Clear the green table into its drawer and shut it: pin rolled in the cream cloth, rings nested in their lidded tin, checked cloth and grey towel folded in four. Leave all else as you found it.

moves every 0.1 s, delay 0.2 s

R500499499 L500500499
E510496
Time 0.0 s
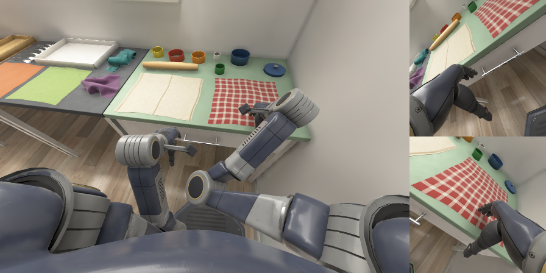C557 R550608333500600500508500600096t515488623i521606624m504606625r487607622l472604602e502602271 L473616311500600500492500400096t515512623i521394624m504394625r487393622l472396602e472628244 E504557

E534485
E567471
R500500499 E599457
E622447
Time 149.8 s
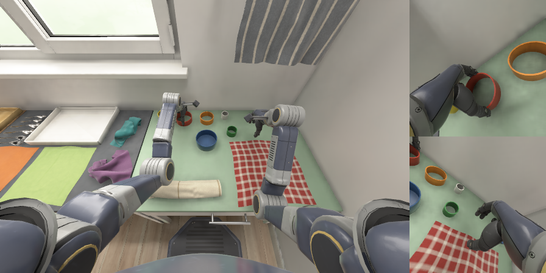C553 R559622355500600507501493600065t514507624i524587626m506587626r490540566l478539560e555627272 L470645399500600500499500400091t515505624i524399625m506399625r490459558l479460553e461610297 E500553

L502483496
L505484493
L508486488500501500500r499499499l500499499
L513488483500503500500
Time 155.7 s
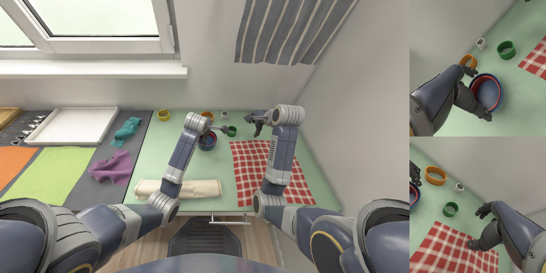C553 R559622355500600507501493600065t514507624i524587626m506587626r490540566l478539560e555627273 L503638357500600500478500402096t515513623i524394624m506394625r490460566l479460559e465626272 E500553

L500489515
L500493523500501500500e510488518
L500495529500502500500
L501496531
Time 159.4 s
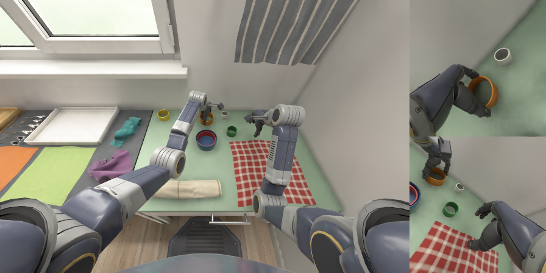C553 R559622355500600507501493600065t514507624i524587626m506587626r490540566l478539560e555627272 L504646399500600500473500404087t515504624i523403627m506401625r490460566l478461559e471601301 E500553

Li501492498m500505500
Lt500501500m500505500
Lm500505500
Lt500494501i500501500m500501500
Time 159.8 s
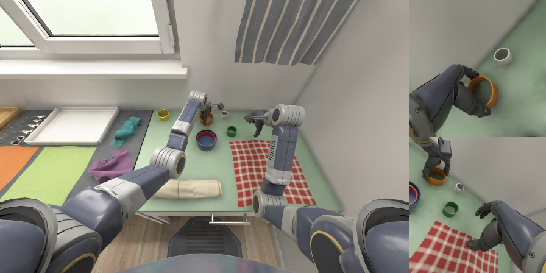C553 R559622355500600507501493600065t514507624i524587626m506587626r490540566l478539560e555627272 L504646399500600500473500404086t515504624i524397625m506407625r490460566l478461559e471601300 E500553

Lt500486502i499505502m500503500r500500497l501499498
Lt501479501i499508502m500506499
Lm500510500r500500497l501499497
Lt500486500i500505501m500512499r500500497
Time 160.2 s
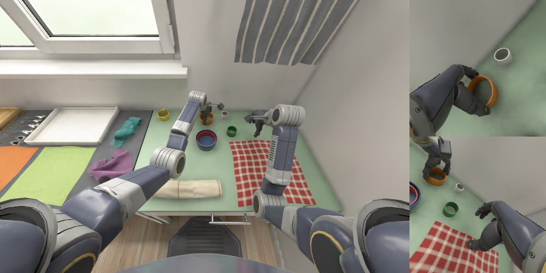C553 R559622355500600507501493600065t514507624i524587626m506587626r490540566l478539560e555627273 L504646399500600500473500404080t515498625i523401626m506405625r490460564l479460558e471601301 E500553

Lm500515499l500500498
Lt499486500r500500497l500500498
Lr500500497l500500498
L500493498m500513499l500499498
L500486497r500499497l500499498
L499482497
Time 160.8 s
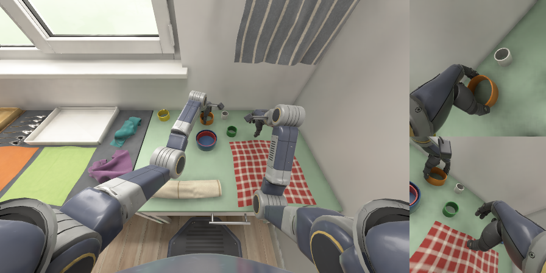C553 R559622355500600507501493600065t514507624i524587626m506587626r490540566l478539560e555627272 L504646399500600500473500404078t515498625i523404627m506406625r490460560l479460554e471601300 E500553

L499482496r500499498l500499498
L499482493
L499484488
L499486482r500499499
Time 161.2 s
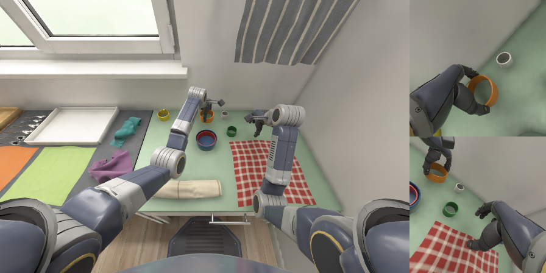C553 R559622355500600507501493600065t514507624i524587626m506587626r490540566l478539560e555627272 L505639398500600500473500404078t515498625i523404627m506406625r490459557l478458552e471602300 E500553

L499488476
L499490472
L499491471
L499493471
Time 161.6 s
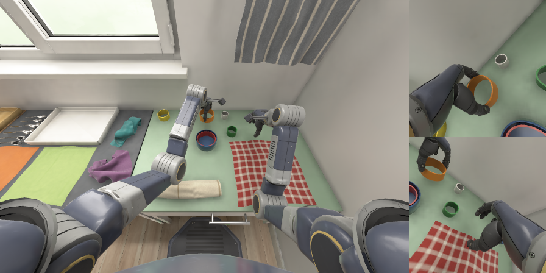C553 R559622355500600506501494600065t514507624i524587626m506587626r490540566l478539560e555627272 L504633391500600500473500404078t515498625i523404627m506406625r490458556l478458551e471606296 E500553

L499495472
L499498473499499500500
L499501475499498500500
L499502475
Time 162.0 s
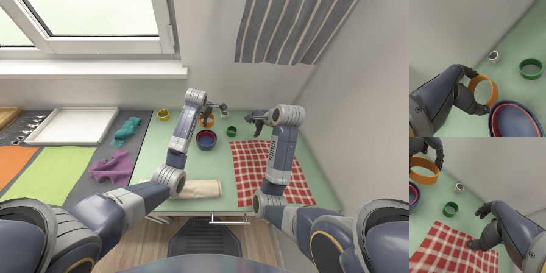C553 R559622355500600506501494600065t514507624i524587626m506587626r490540566l478539560e555627273 L504631379500600501473500404078t515498625i523404627m506406625r490458556l478458551e471614289 E500553

L499502475500499500500
L499502475500498500500
L499503476
L499503476499499500500
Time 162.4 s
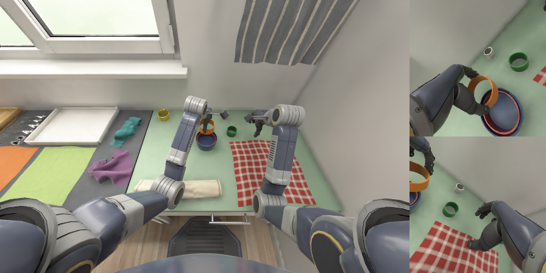C553 R559622355500600506501494600065t514507624i524587626m506587626r490540566l478539560e555627273 L504631368500600500476500403078t515498625i523404627m506406625r490458556l478458551e469619282 E500553

L499502476499498500500
L499501483
hold
hold
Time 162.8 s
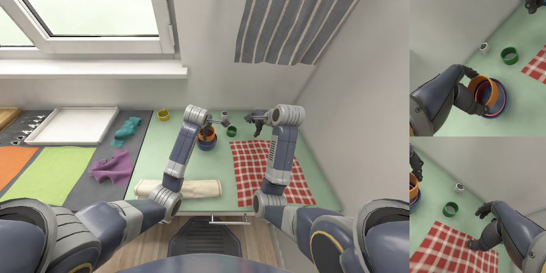C553 R559622355500600507501493600065t514507624i524587626m506587626r490540566l478539560e555627273 L503633357500600500479500402078t515498625i523404627m506406625r490458556l478458551e467624274 E500553

hold
hold
hold
L500501499
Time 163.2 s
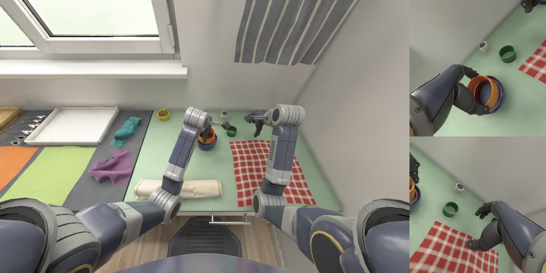C553 R559622355500600507501493600065t514507624i524587626m506587626r490540566l478539560e555627273 L503633357500600500479500402078t515498625i523404627m506406625r490458556l478458551e467624274 E500553

L500504499
L499506499
L499505499501500500500
L499505499
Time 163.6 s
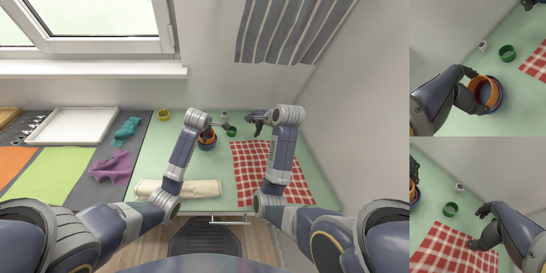C553 R559622355500600507501493600065t514507624i524587626m506587626r490540566l478539560e555627273 L503635357500600499479499402078t515498625i523404627m506406625r490458556l478458551e466625273 E500553

L500505499t498485500r499499500
L500505500
L499505500
L499505499
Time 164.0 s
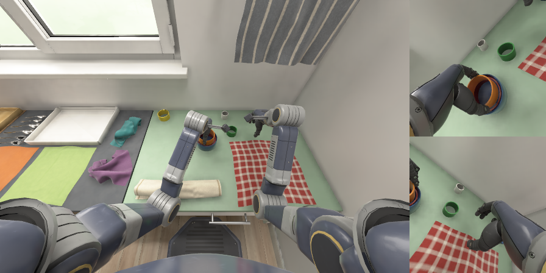C553 R559622355500600507501493600065t514507624i524587626m506587626r490540566l478539560e555627273 L503637357500600500479500402078t514498625i523404627m506406625r490457556l478458551e466625272 E500553

L499505499
hold
hold
hold
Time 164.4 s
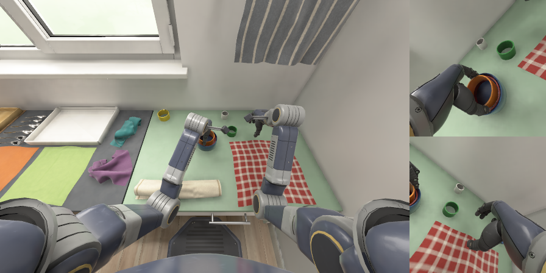C553 R559622355500600507501493600065t514507624i524587626m506587626r490540566l478539560e555627273 L503639357500600500479500402078t514498625i523404627m506406625r489457556l478458551e465626271 E500553

Lt500492500i500501500m500507500
Lt501500500i500501500m500501500
Lt500501500i500498500m500498500
Lt500502501i500497500m500497500
Lt499503500i500496499m500496500
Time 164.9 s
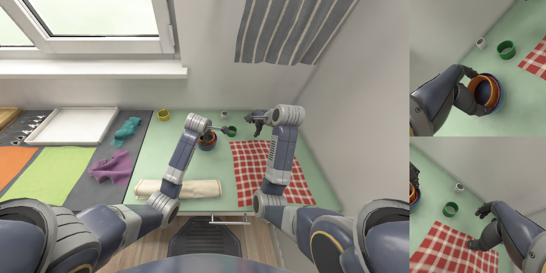C553 R559622355500600507501493600065t514507624i524587626m506587626r490540566l478539560e555627273 L503639357500600500479500402080t514500624i523405627m506405625r489457556l478458551e465626271 E500553

Lt500506500i500496499m500494500r500501502l500501501
Lr500502504l501502505
Lt501504500r500501503l500501503
L500500499i500499500r500501506l501502503
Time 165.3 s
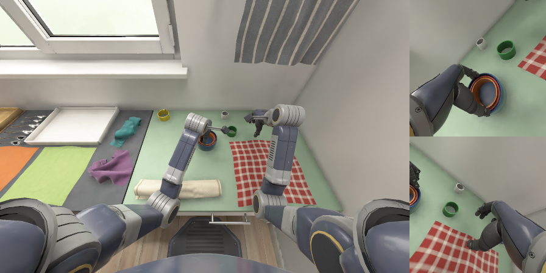C553 R559622355500600507501493600065t514507624i524587626m506587626r490540566l478539560e555627273 L503639357500600500479500402092t514506625i523400626m506399625r490458558l478459553e465626271 E500553

Lt501501500l501502503
Lr500501505
Lr500500502
Lr500500502l500500501
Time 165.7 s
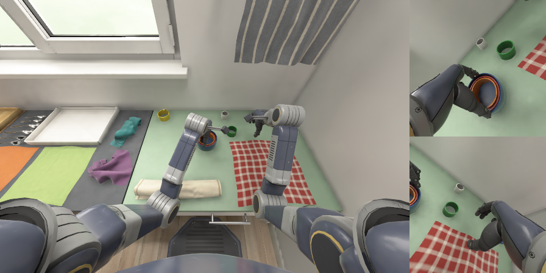C553 R559622355500600507501493600065t514507624i524587626m506587626r490540566l478539560e555627273 L503639357500600500479500402094t515508624i524399626m506398625r490460564l479462557e465626271 E500553

L499496499
L498490500500501500500i500499500l500499501
L496485502
L494485503l501499501
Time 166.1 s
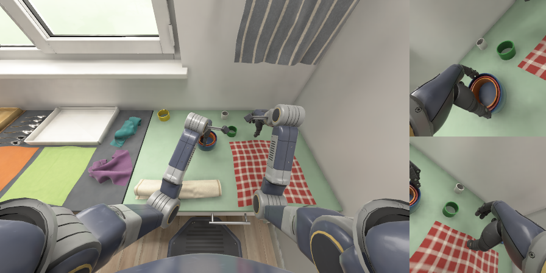C553 R559622355500600507501493600065t514507624i524587626m506587626r490540566l478539560e555627273 L503637357500600500478500402095t515508624i524398626m506398625r490460566l478462558e465625272 E500553

L488488507500499500500t500498500i500499499m500501500
L480491513500498499500t500493501i500501500m500504500r500500499l500500499
L473495518500497499500t500499500i500498499m500501500r501500500l500500501
L469497521500496500500t500495501i500499500m500504500r500500499l500500499e499494510
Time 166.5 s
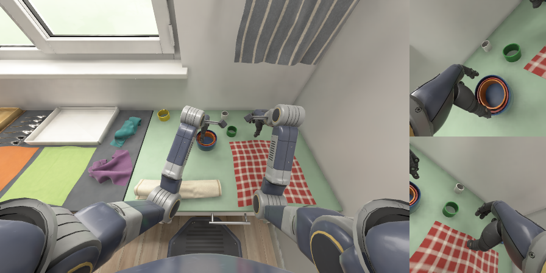C553 R559622355500600507501493600065t514507624i524587626m506587626r490540566l478539560e555627273 L498632361500600500479500402090t515505625i523401626m506399625r490460566l479461559e466624276 E500553

L467498522500497500500t500503499i501495498m500499500r500500501l500500501
L467498522501497500500
L467498522501496500500t500501500i500497499m501500500
L467498522500496500500t500501500i500502500m500501500
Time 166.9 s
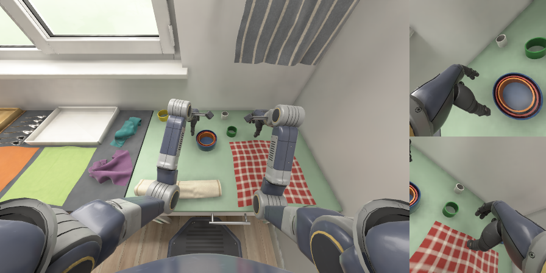C553 R559622355500600507501493600065t514507624i524587626m506587626r490540566l478539560e555627272 L484632371501600500484500401090t515505624i524399625m506400625r490460566l478461559e464621281 E500553

L467497522500497500500t500497500r500500499
L467497522501497500500t500492501i500505501m500503500r500500498l501500499
L467498522501496500500t500499500i500501500m500502500r500500499l501500500
L467498522500496501500i500501500m500501500
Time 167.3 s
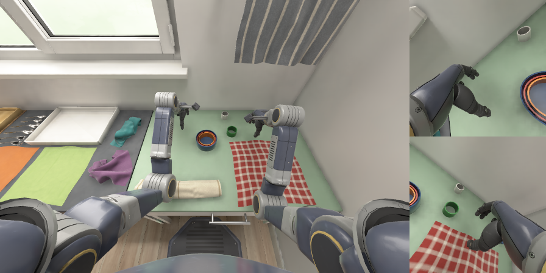C553 R559622355500600507501493600065t514507624i524587626m506587626r490540566l478539560e555627272 L470631381501600500489500401085t515502625i524402626m506402625r490460566l478461560e461617288 E500553

L467497522500497501500r500500501
L467497522501497500500
L468498522501496500500t500499500m500501500
L470499520501496500500t500493501i500503500m500504500r500500499l500500499
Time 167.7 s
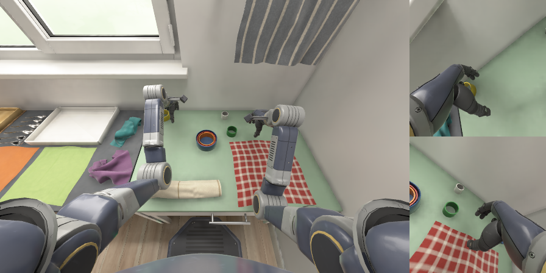C553 R559622355500600507501493600065t514507624i524587626m506587626r490540566l478539560e555627272 L456630391500600500494500400085t515503625i524403626m506403625r490460566l479461560e457612295 E500553

L474502518501497500500t500498500i500501500m500502500r500500499l500500499
L479505515t500492501i500504501m500504500r500500498l500500498
L483507513t500503499i500499500m500498500r500500501l500500501
L486509511t500504499
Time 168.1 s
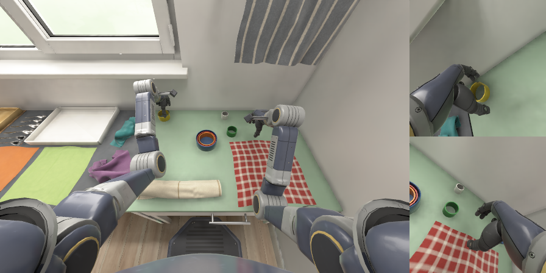C553 R559622355500600507501493600065t514507624i524587626m506587626r490540566l478539560e555627272 L446631399500600500498500400079t515499625i524404626m506406625r490460565l479461559e453607300 E500553

L488511510i500498499
L489512509
L491508507
L496503503
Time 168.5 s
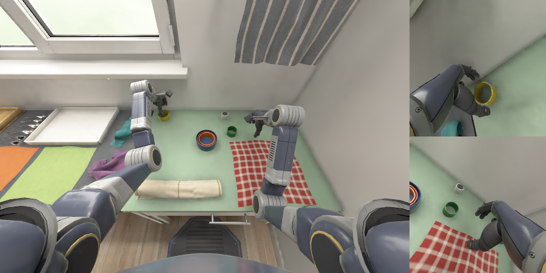C553 R559622355500600507501493600065t514507624i524587626m506587626r490540566l478539560e555627272 L439637405500600500498500400083t515502624i524404625m506404625r490460566l479461560e449603304 E500553

L499500499
hold
hold
L500505498t500499500i500501500
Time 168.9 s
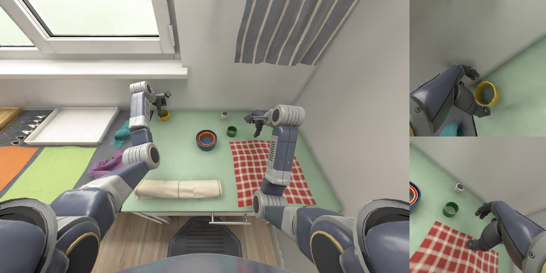C553 R559622355500600507501493600065t514507624i524587626m506587626r490540566l478539560e555627272 L438637406500600501498501400084t515503624i524404625m506404625r490460566l479461560e448602305 E500553

L500510498499499500500m500501500
L500512498
L500510498
L500510498
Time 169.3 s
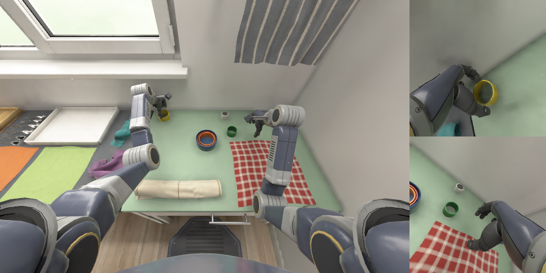C553 R559622355500600507501493600065t514507624i524587626m506587626r490540566l478539560e555627272 L438641406500600500499500400082t515502624i524405625m506404625r490460566l479461560e448603304 E500553

L500508499
L500507499
L500506498
L500503498
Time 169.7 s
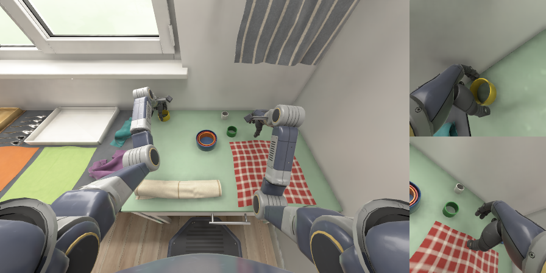C553 R559622355500600507501493600065t514507624i524587626m506587626r490540566l478539560e555627272 L438645405500600500499500400082t515502624i524405625m506405625r490460566l479461560e448603304 E500553

hold
hold
L500499499t500495500i500504500m500504500
Li500505500m500505500
Lt500495500i500505500m500505500
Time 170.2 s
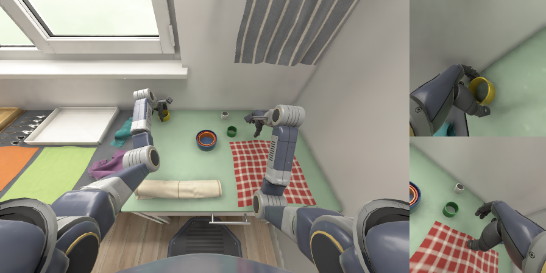C553 R559622355500600507501493600065t514507624i524587626m506587626r490540566l478539560e555627272 L438646405500600500499500400081t515501624i524405625m506405625r490460566l479461560e448604303 E500553

L500499499t500495500i500505500m500505500
Lt500495500i500505500m500505500
Lt500495500i500505500m500505500
Lt499500500i500505500m500505500
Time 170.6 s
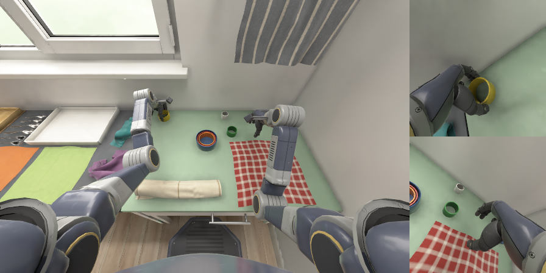C553 R559622355500600507501493600065t514507624i524587626m506587626r490540566l478539560e555627272 L438646405500600500499500400067t515494624i524412625m506412625r490460566l479461560e448604303 E500553

Lt500497500i500501500m500501500
Lt500489500i500504500m500503499r500500498l500500498
Lt501481499i499506500m500506499r500500497l501500497
Lt501481499i499508500m500508499
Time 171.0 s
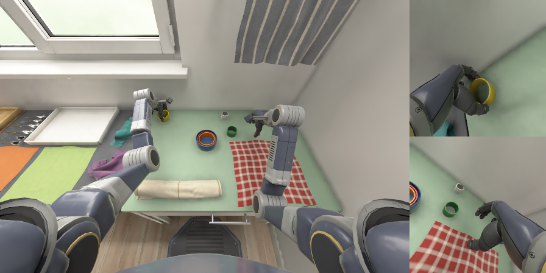C553 R559622355500600507501493600065t514507624i524587626m506587626r490540566l478539560e555627272 L438646405500600500499500400065t515494624i524414625m506413625r490460566l479461559e448604303 E500553

Lt501481499i499510500m500510499r500500497l501499497
Lr500500497
Ll500500498
Lr500500497l500500498
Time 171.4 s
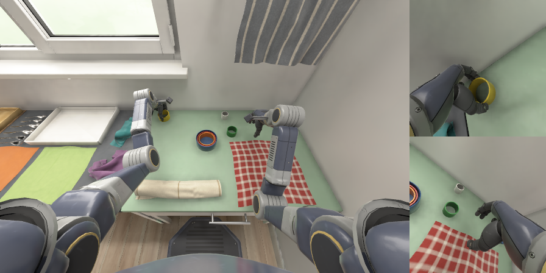C553 R559622355500600507501493600065t514507624i524587626m506587626r490540566l478539560e555627272 L438646405500600500499500400063t515492624i524415625m506414625r490460562l479460556e448604303 E500553

L500498499
L501492497r500499497l500499498
L502486496
L504483495
L505483495r500499498l500499498
